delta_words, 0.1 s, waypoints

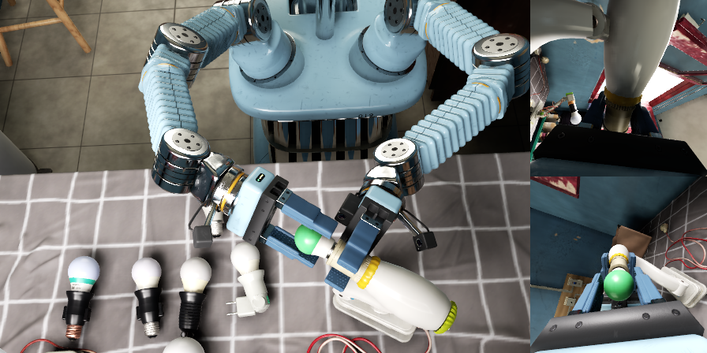R 12 749 256, 85 15 -51, -37 86 -36, 54. L 45 751 215, -45 -34 -83, 30 -93 21, 42. Camera 1731, -7 90 43, 100 8 0

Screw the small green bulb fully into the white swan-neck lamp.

R left 2 up 1 near 1 tipnear 3 tipleft 1 L left 1 up 1 cw 1 close 10
